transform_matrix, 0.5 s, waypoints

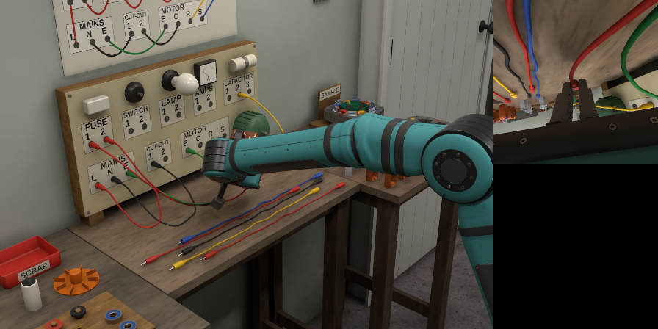R 813 -417 47, 6 -77 -63, 100 4 5, 10. Base. Camera 294 852 723, 34 -84 -41, -93 -37 -3
matrix: 0.013 0.998 0.061 0.813 0.636 0.039 -0.770 -0.417 -0.771 0.049 -0.635 0.047; gripper: 0.010
base: 0.000 0.000 0.000

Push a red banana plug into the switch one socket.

matrix: -0.054 0.836 0.547 0.736 0.846 0.329 -0.419 -0.356 -0.531 0.440 -0.725 0.127; gripper: 0.000
